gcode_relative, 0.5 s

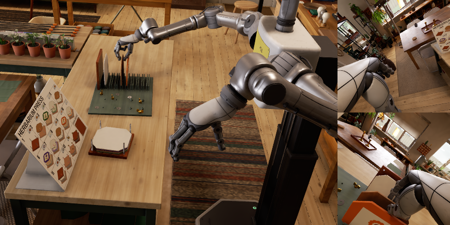R 709 -567 170, 21 0 -98, 98 2 21, 10, tips 16 38 135, 26 64 135, 7 64 135, -11 43 71. L 403 614 514, 0 0 -100, -97 -26 0, 104, tips 9 10 133, 25 -112 135, 6 -113 135, -11 -113 131. Base. Camera 507 1358 1107, -3 -83 -55, -100 0 6

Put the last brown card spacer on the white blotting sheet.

T1 G91 G1 X-0.3 Y0.2 Z-0.9 A0.0 B0.0 C0.0 S0.0
T1 M100 (thumb) 0.6 7.3 -0.3
T1 M100 (index) 0.1 -7.9 0.1
T1 M100 (middle) 0.0 -7.5 0.1
